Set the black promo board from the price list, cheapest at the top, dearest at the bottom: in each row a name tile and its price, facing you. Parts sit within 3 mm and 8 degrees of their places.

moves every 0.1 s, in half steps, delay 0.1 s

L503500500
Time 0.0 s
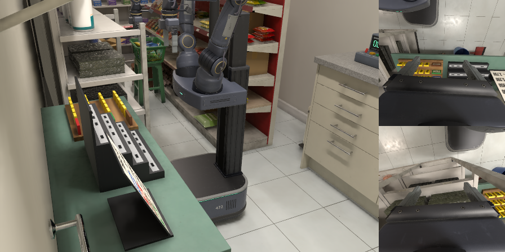C526 R427614769500600500533500406110e500540794 L482592621500600500533500406110e553539652

R510500503 L509502498
R522498509 L518506497
R544498515 L538512494
R565498523 L562520488
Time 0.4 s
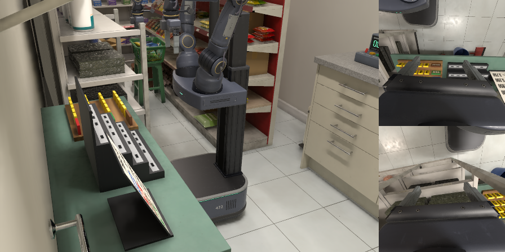C526 R432614771500600500533500406110e505541796 L486594620500600500533500406110e556540654

R578498526 L573524487
R576500528 L570524490
R559500521 L553518490
R538500514 L534512492
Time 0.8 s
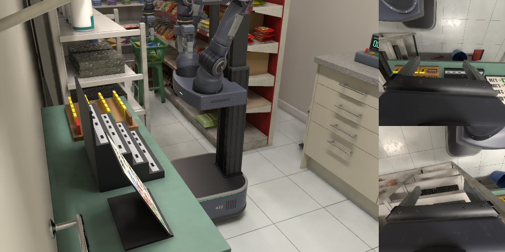C526 R447614776499600500533500406110e522546798 L500599617500600500533500406110e563541663

R518500507 L515506496
hold
R500500500
L500498500
hold
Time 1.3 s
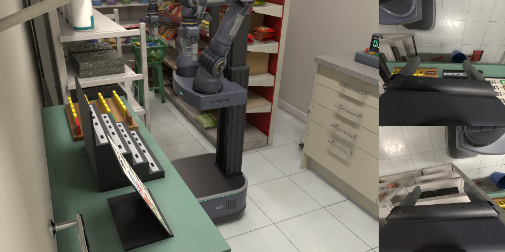C526 R450614777500600500533500406110e524547799 L502600617500600500533500406110e564541664

B500503500
L500500500 B499513500
B499525500
B498537500
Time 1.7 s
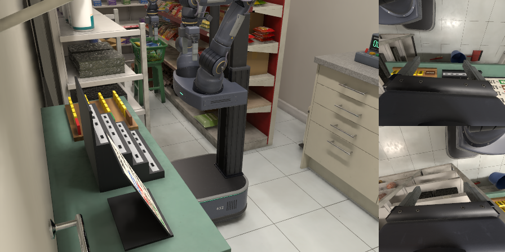C526 R451615773500600500533500406110e526547793 L504599613500600500533500406110e566541659

B497547500
B497555500
B497560500
B497563501
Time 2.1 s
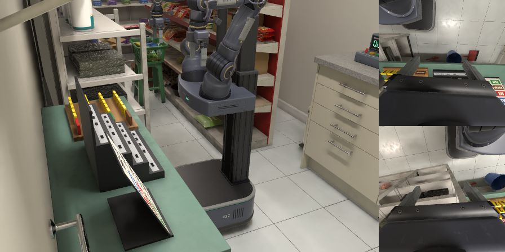C526 R459614754500600500533500406110e532547778 L512600593500600500533500406110e572541644

B497564501
B497560500
B497556500
B497548500
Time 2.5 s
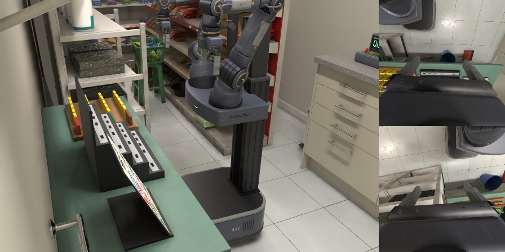C526 R471614725500600500534500406110e545547747 L524600565500600500533500406110e585541613

B498540500
B498529500
B499517500
B501507501
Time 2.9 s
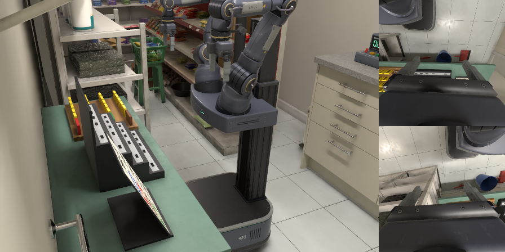C526 R476614713500600500534500406110e550547736 L529600553500600500533500406110e590541602

B505507503
B512515506
B519526510
B525535513
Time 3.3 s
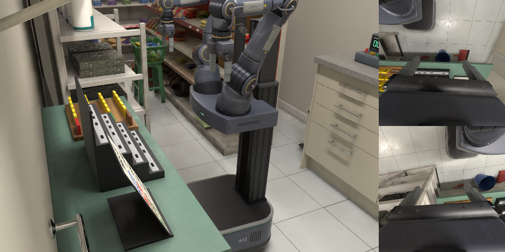C526 R474615708500600500535500406110e548547731 L528599548500600500534500406110e590541597

B529542516
B533547518
B536550519
B537552520
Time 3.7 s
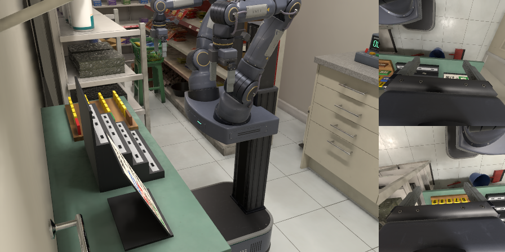C526 R465615680500600500540500408110e539547710 L528599524500600500539500408110e587541577

B536552520
B536551519
B533546518
B529540516
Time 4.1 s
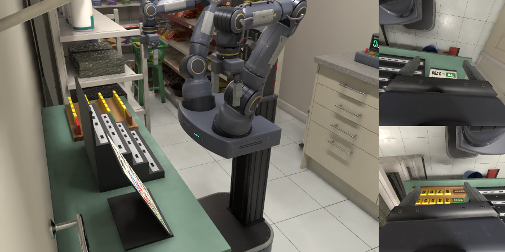C526 R456614644500600500545500411110e527547676 L529600492500600500545500411110e584541547

B524534513
B518525509
B512516506
hold
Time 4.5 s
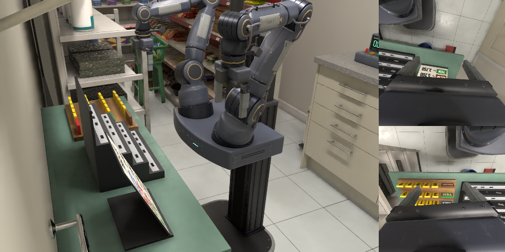C526 R452614628500600500548500412110e523547663 L530600478500600500548500412110e584541536

hold
hold
hold
hold
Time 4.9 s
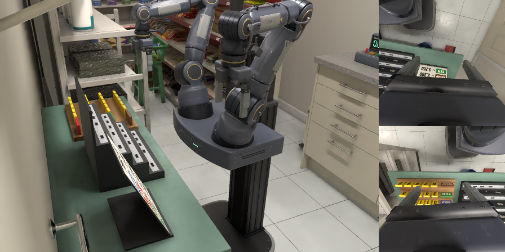C526 R452614628500600500548500412110e522547661 L530599478500600500548500412110e584541534

hold
hold
hold
R492504496500486500460
R480512490500472500460
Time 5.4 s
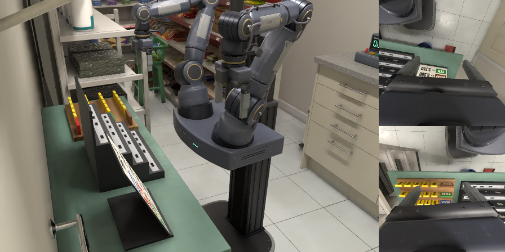C526 R452614628500600500548500412110e522547661 L530600478500600500548500412110e584541534

R463522481500468500460
R448530471500470500500
R439536466500468500460
R435538464500468500460
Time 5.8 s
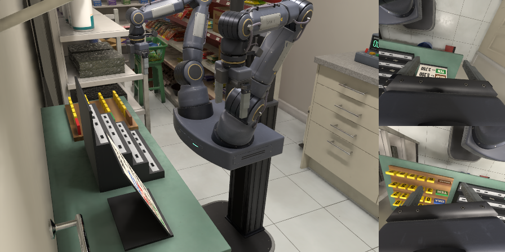C526 R445619624500600500566500425090e512544659 L530600478500600500548500412110e584541534

R435536464498470501460
R435536464500468503460
R435536467500468503464
R435538467500470500500
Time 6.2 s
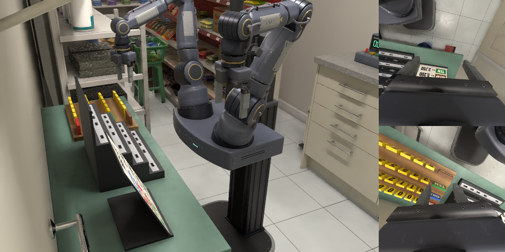C526 R430627615500600500583500444047e493540651 L530600478500600500548500412110e584541534

R433538465500468500500
R435536464498468501500
R438536464498470501500
R435538464500468503500
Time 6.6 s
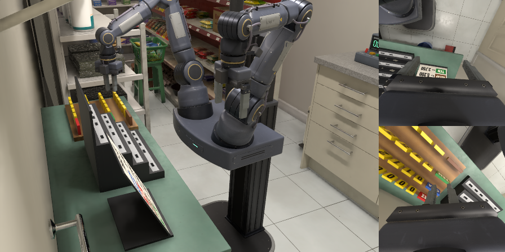C526 R415636608501600500594499465026e476541641 L530600478500600500548500412110e584541534

R436538466500468503500
R436536466500470500500
R435536464500468500500
R437536467498468501500
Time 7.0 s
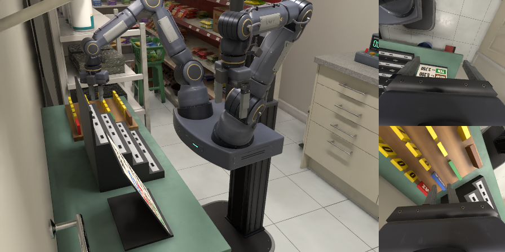C526 R401645600501600500599499489026e460547632 L530600478500600500548500412110e584541534

R437536467500470503500
R440536467500470503500
R451534472498468501500
R467532483500468500500
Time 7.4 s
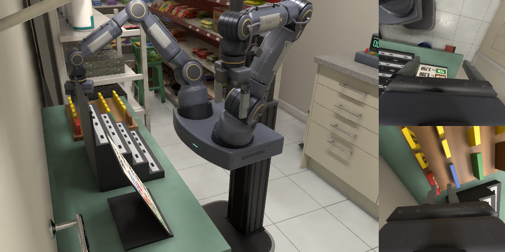C526 R386653592500600500599500513026e446556625 L530600478500600500548500412110e584541534

R484526492501468502500
R496518498500472503500
R501508502498484501500
R501502502
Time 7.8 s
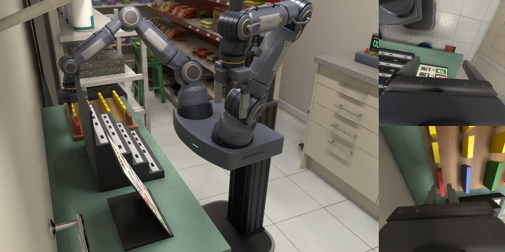C526 R382659589500600500593500536026e440561623 L530600478500600500548500412110e584541534

hold
R503498500500500500500
R503500500
R500510500
R499522498
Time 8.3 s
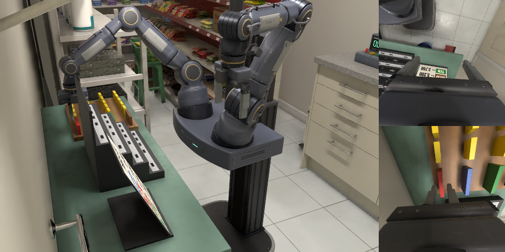C526 R382660589500600500592500539026e440562623 L530600478500600500548500412110e584541534

R500522500
R501516502
R501508502
hold
